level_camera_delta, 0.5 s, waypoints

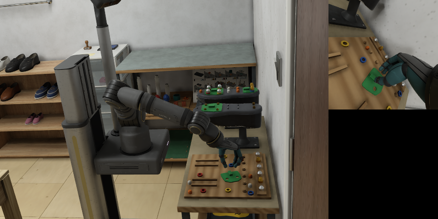R 159 734 1215, -1 100 0, 99 1 16, 20, tips 13 23 105, 18 56 106, 3 56 105. Base. Camera 790, -4 38 92, 99 11 0

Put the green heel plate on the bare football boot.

R500531500500500500499t500500500i500500500m500500500 B500500500
